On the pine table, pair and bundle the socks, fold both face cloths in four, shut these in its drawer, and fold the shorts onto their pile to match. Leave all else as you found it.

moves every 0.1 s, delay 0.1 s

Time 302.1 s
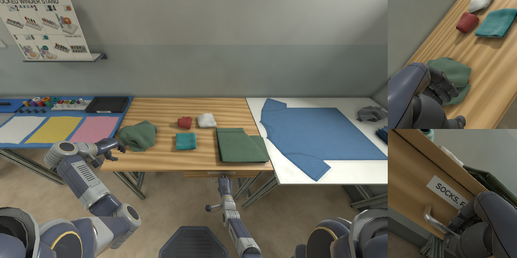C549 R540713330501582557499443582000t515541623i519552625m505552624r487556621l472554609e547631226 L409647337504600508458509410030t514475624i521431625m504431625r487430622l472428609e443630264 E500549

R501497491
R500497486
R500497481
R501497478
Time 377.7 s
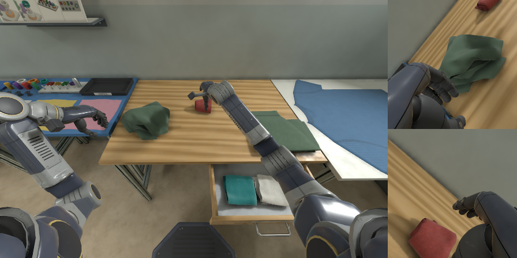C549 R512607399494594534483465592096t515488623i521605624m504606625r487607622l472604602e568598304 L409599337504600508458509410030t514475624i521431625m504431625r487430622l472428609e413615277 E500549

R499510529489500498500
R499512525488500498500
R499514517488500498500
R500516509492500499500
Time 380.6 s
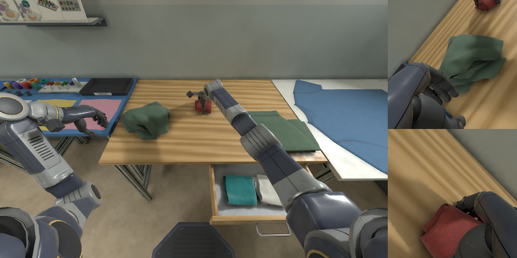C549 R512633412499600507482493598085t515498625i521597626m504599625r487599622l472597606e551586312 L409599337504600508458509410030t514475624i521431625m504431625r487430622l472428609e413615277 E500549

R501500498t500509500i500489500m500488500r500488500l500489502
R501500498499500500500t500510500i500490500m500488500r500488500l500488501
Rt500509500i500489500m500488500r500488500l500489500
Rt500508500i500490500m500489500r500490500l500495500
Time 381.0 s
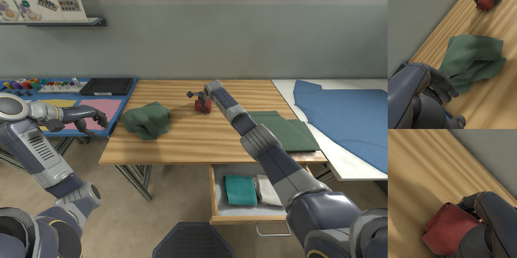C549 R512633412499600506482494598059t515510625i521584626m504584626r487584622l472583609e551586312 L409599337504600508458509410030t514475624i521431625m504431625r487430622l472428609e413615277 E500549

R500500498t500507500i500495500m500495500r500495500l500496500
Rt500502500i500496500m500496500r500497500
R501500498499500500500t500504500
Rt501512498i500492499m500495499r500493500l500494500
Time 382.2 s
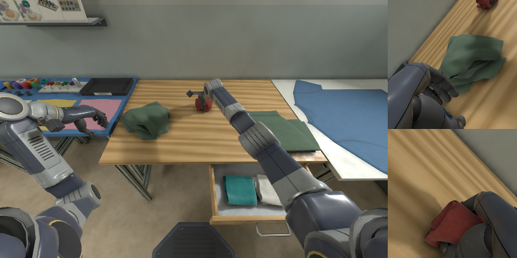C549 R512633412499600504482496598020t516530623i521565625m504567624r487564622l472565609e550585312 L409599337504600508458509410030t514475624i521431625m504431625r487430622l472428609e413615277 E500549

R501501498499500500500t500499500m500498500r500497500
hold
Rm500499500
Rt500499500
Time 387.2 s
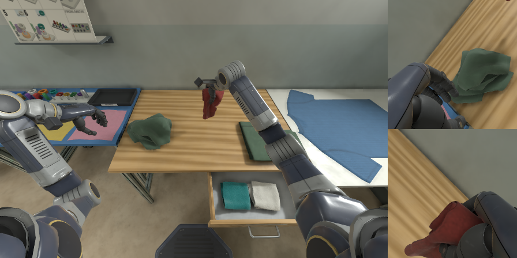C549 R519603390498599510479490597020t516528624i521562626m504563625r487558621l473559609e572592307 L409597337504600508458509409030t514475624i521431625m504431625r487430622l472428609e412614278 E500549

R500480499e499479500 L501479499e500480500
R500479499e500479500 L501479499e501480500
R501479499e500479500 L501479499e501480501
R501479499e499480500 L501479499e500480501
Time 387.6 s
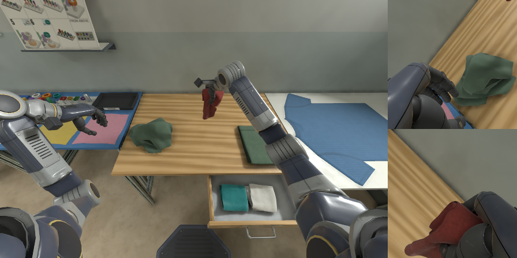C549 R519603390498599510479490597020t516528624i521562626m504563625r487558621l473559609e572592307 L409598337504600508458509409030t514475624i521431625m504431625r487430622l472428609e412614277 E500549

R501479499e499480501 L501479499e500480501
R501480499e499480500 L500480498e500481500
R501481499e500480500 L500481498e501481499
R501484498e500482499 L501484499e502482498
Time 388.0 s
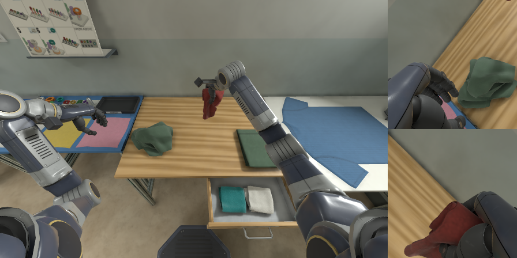C549 R519603390498599510479490597020t516528624i521562626m504563625r487558621l473559609e572591307 L408598337504600508458509410030t514475624i521431625m504431625r487430622l472428609e413613277 E500549

R501489498e500487499 L501489499e503487497
L501495499
R501498499 L501498499
hold
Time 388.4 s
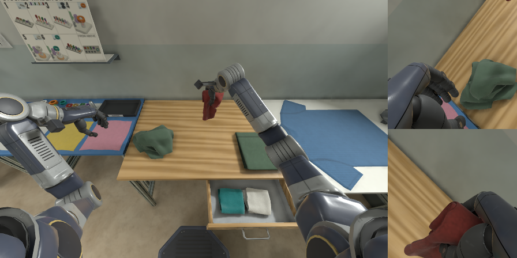C549 R519605390498599510479490597020t516528624i521562626m504563625r487558621l473559609e572593306 L408600337504600508458509410030t514475624i521431625m504431625r487430622l472428609e413615276 E500549

hold
hold
hold
hold
hold
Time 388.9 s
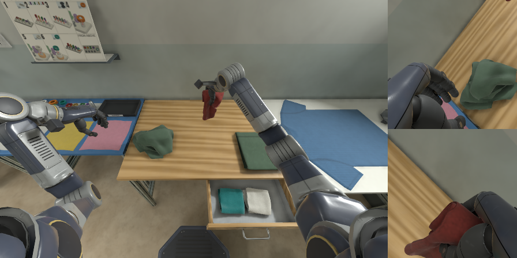C549 R519604390498599510479490597020t516528624i521562626m504563625r487558621l473559609e572593306 L409599337504600508458509410030t514475624i521431625m504431625r487430622l472428609e413615277 E500549

B499499500
B499497500
B499495500
B498494500
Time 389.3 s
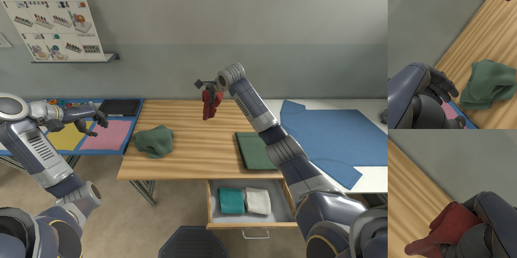C549 R519604390498599510479490597020t516528624i521562626m504563625r487558621l473559609e572593306 L409599337504600508458509410030t514475624i521431625m504431625r487430622l472428609e413615277 E500549

B497494500
B497493500
B497492500
B497491500
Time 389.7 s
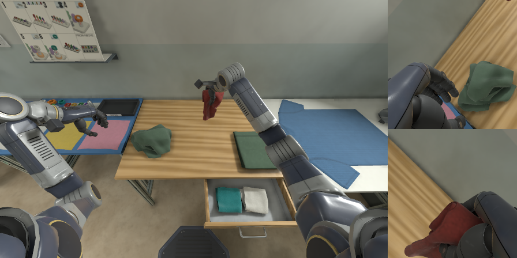C549 R519604390498599510479490597020t516528624i521562626m504563625r487558621l473559609e571593306 L409599337504600508458509410030t514475624i521431625m504431625r487430622l472428609e413615277 E500549

B497491500
B496491500
B496490500
B497490500
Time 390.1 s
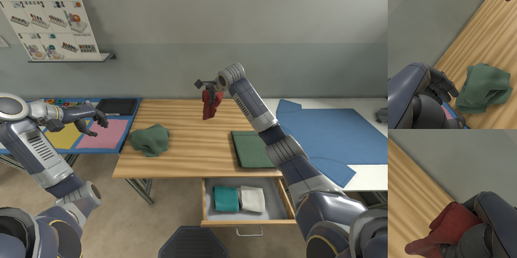C549 R519604390498599510479490597020t516528624i521562626m504563625r487558621l473559609e571592306 L409599337504600508458509410030t514475624i521431625m504431625r487430622l472428609e413615277 E500549

B497491500
B497492500
B497493500
B497493500
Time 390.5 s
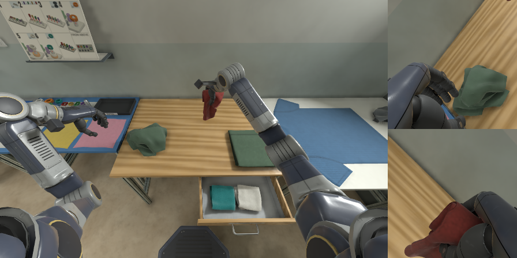C549 R519604390498599510479490597020t516528624i521562626m504563625r487558621l473559609e571593306 L409599337504600508458509410030t514475624i521431625m504431625r487430622l472428609e413615277 E500549

B498494500
B498495500
B498496500
hold
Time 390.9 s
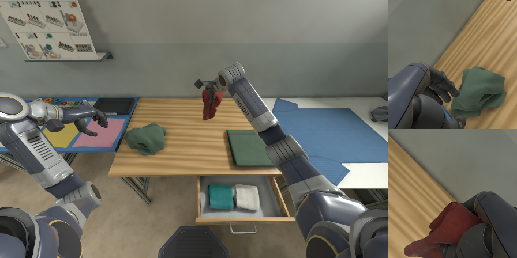C549 R519604390498599510479490597020t516528624i521562626m504563625r487558621l473559609e571593306 L409599337504600508458509410030t514475624i521431625m504431625r487430622l472428609e413615277 E500549

hold
B500499500
B500498500
B499497500
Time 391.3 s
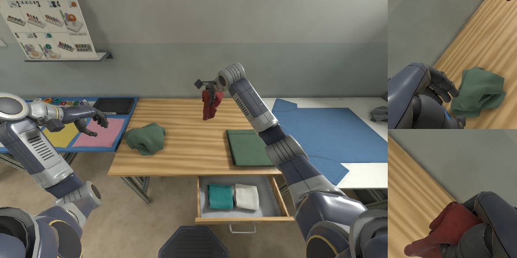C549 R519604390498599510479490597020t516528624i521562626m504563625r487558621l473559609e572592306 L409599337504600508458509410030t514475624i521431625m504431625r487430622l472428609e413615277 E500549

B498496500
B498494500
B497493500
B497492500
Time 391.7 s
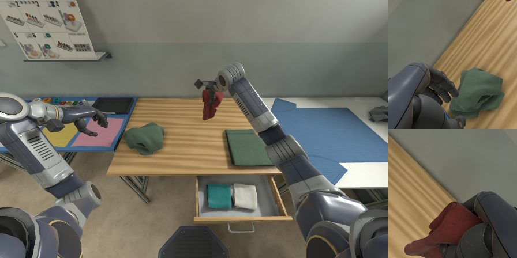C549 R519604390498599510479490597020t516528624i521562626m504563625r487558621l473559609e572593306 L409599337504600508458509410030t514475624i521431625m504431625r487430622l472428609e413615277 E500549

B497492500
B497491500
B496491500
B496491500
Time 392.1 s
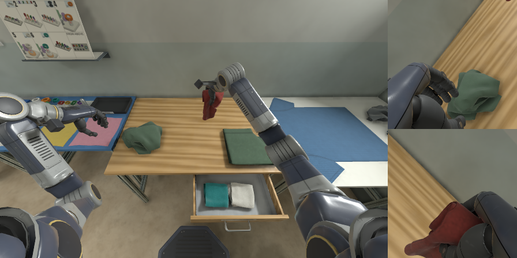C549 R519604390498599510479490597020t516528624i521562626m504563625r487558621l473559609e572592306 L409599337504600508458509410030t514475624i521431625m504431625r487430622l472428609e413615276 E500549

B497491500
B497491500
B497491500
B497492500
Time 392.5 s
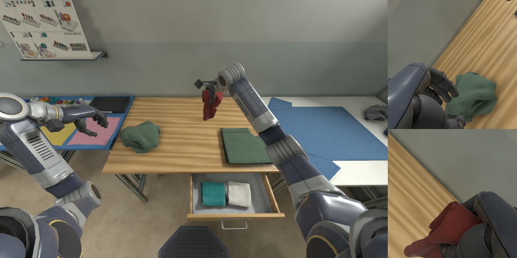C549 R519604390498599510479490597020t516528624i521562626m504563625r487558621l473559609e571593306 L409599337504600508458509410030t514475624i521431625m504431625r487430622l472428609e413615277 E500549

B497493500
B497493500
B498494500
B499496500
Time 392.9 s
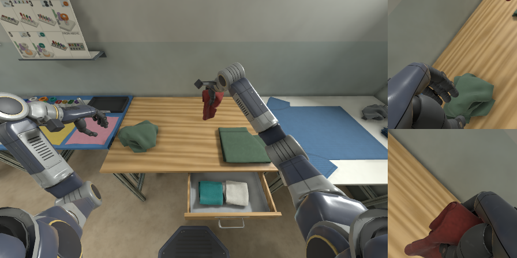C549 R519604390498599510479490597020t516528624i521562626m504563625r487558621l473559609e572593306 L409599337504600508458509410030t514475624i521431625m504431625r487430622l472428609e413615277 E500549

B499498500
B499499500
hold
B500498500
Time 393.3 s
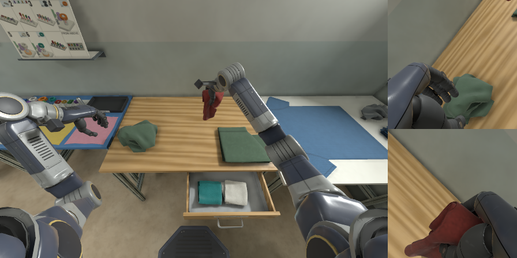C549 R519604390498599510479490597020t516528624i521562626m504563625r487558621l473559609e572592306 L409599337504600508458509410030t514475624i521431625m504431625r487430622l472428609e413615277 E500549

B499497500
B498496501
B498495500
B498494500
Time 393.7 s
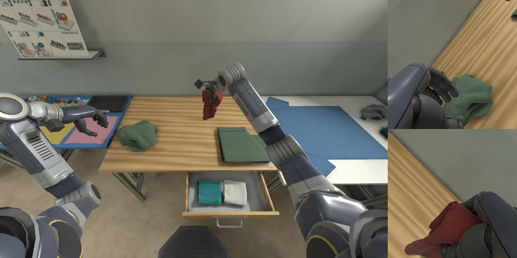C549 R519604390498599510479490597020t516528624i521562626m504563625r487558621l473559609e572592306 L409599337504600508458509410030t514475624i521431625m504431625r487430622l472428609e413615276 E500549

B497493500
B497492500
B497491500
B497491500
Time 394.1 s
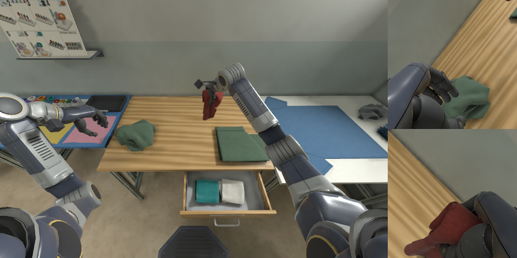C549 R519604390498599510479490597020t516528624i521562626m504563625r487558621l473559609e571593306 L409599337504600508458509410030t514475624i521431625m504431625r487430622l472428609e413615277 E500549

B496491500
B496491500
B497490500
B497491500
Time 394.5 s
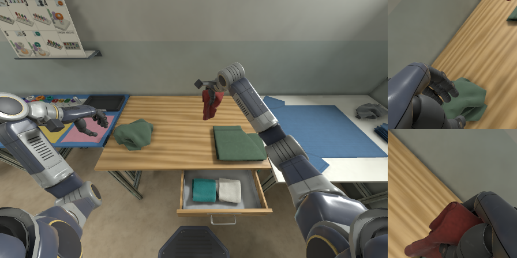C549 R519604390498599510479490597020t516528624i521562626m504563625r487558621l473559609e571593306 L409599337504600508458509410030t514475624i521431625m504431625r487430622l472428609e413615277 E500549

B497492500
B497492500
B497493500
B498494500
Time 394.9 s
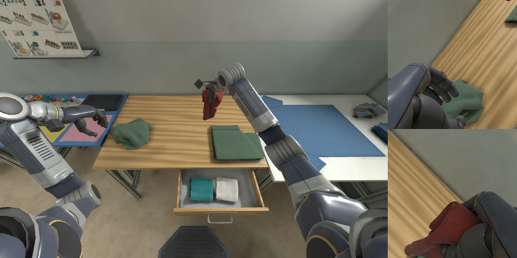C549 R519604390498599510479490597020t516528624i521562626m504563625r487558621l473559609e572592306 L409599337504600508458509410030t514475624i521431625m504431625r487430622l472428609e413615276 E500549

B498495500
B498496500
hold
B500499500
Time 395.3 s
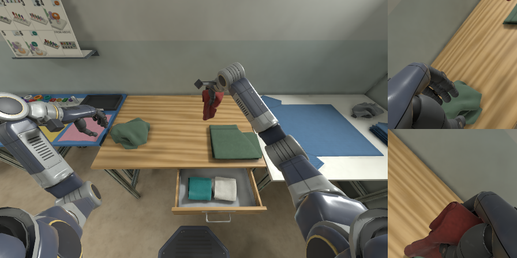C549 R519604390498599510479490597020t516528624i521562626m504563625r487558621l473559609e571593306 L409599337504600508458509410030t514475624i521431625m504431625r487430622l472428609e413615277 E500549

B499497500
B498494500
B498494500
hold
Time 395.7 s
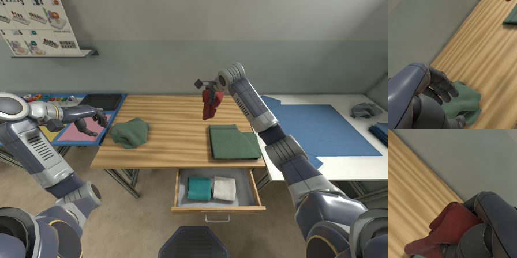C549 R519604390498599510479490597020t516528624i521562626m504563625r487558621l473559609e572592306 L409599337504600508458509410030t514475624i521431625m504431625r487430622l472428609e413615276 E500549

hold
hold
hold
hold
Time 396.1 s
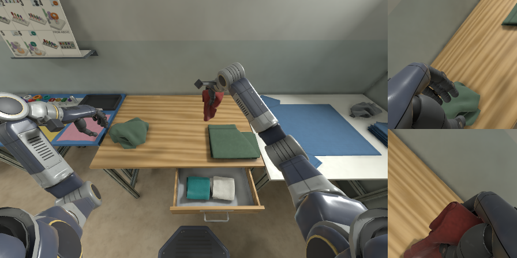C549 R519604390498599510479490597020t516528624i521562626m504563625r487558621l473559609e572593306 L409599337504600508458509409030t514475624i521431625m504431625r487430622l472428609e413615277 E500549

hold
hold
hold
hold
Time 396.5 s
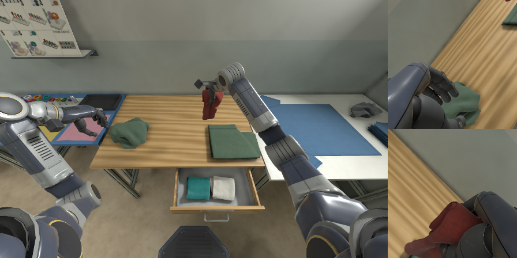C549 R519604390498599510479490597020t516528624i521562626m504563625r487558621l473559609e572593306 L409599337504600508458509410030t514475624i521431625m504431625r487430622l472428609e413615277 E500549

hold
hold
hold
hold
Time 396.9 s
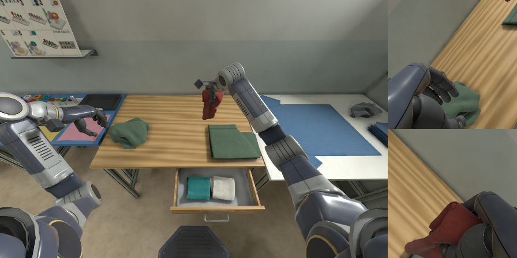C549 R519604390498599510479490597020t516528624i521562626m504563625r487558621l473559609e572592306 L409599337504600508458509410030t514475624i521431625m504431625r487430622l472428609e413615277 E500549

hold
hold
hold
hold
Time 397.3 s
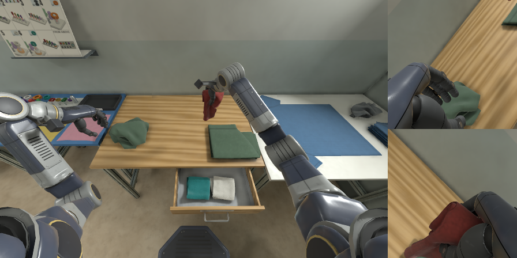C549 R519604390498599510479490597020t516528624i521562626m504563625r487558621l473559609e572593306 L409599337504600508458509410030t514475624i521431625m504431625r487430622l472428609e413615277 E500549

hold
hold
R506502493501500500500
R513506487502501500500
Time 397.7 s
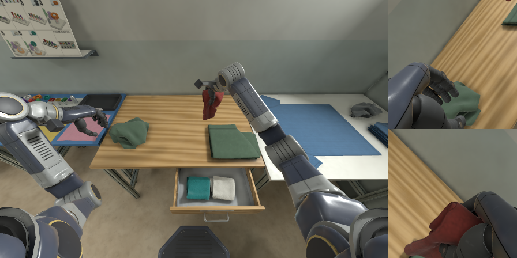C549 R520604390498599510479489597020t516528624i521562626m504563625r487558621l473559609e572593306 L409599337504600508458509410030t514475624i521431625m504431625r487430622l472428609e413615277 E500549

R522512480503502501500
R529516473504503501500
R532518470504503501500
R531520469504503501500
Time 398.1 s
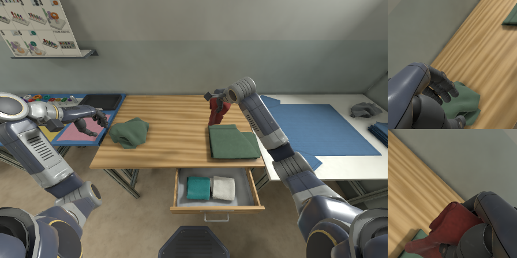C549 R532611379497599517483483597020t516528624i521562626m504563625r487558621l473559609e581606293 L409599337504600508458509410030t514475624i521431625m504431625r487430622l472428609e413615277 E500549

R530521469504503500500
R528522469504503500500e507529454
R526523469504503501500e501528451
R525524469504503501500
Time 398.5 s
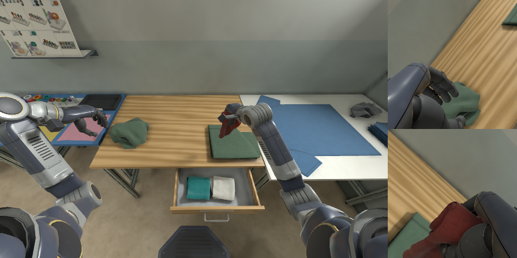C549 R543620367497597523487477596020t516528624i521562626m504563625r487558621l473559609e584617278 L409599337504600508458509410030t514475624i521431625m504431625r487430622l472428609e413615277 E500549

R524524470504503500500
R522524470504503500500
R519525470504503500500
R518525469505502500500
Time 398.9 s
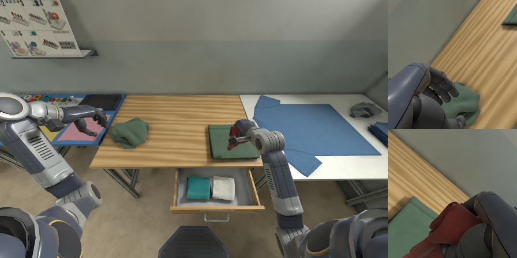C549 R553631354497595530492470595020t516528624i521562626m504563625r487558621l473559609e574629253 L409599337504600508458509410030t514475624i521431625m504431625r487430622l472428609e413615277 E500549

R516523470505502500500
R514522471505502500500e422495470
R513525470505502500500
R514529468505502500500
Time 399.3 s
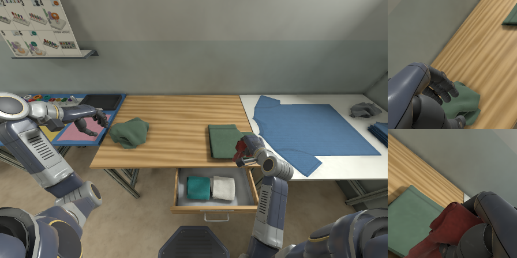C549 R560641342498593538496462592019t516528624i521562626m504563625r487558621l473559609e541632234 L409599337504600508458509409030t514475624i521431625m504431625r487430622l472428609e413615277 E500549

R514530470505502500500
R511530475505502500500
R508529482505502500500
R505528491
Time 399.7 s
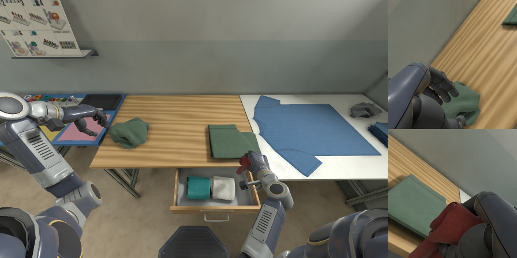C549 R566654331499589546499454589019t516528624i521562626m504563625r487558621l473559609e522625225 L409599337504600508458509410030t514475624i521431625m504431625r487430622l472428609e413615277 E500549

R503526496502500499500e499499500
R502525498
R501525498501501500500
R501525499
